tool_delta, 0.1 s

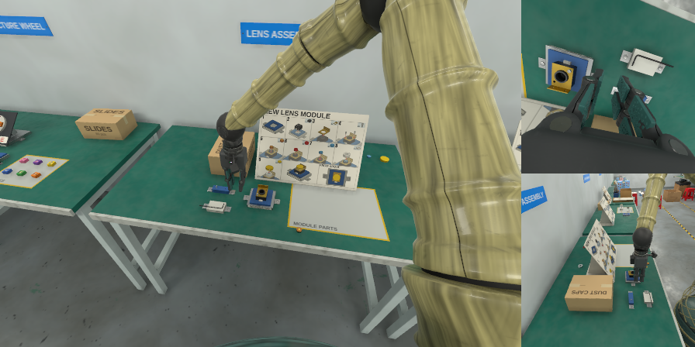R -88 572 610, 0 100 -1, -99 0 17, 26. Base. Camera 668, 0 65 76, 100 0 0

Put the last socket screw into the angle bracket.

R489554501500500500502 B500500500
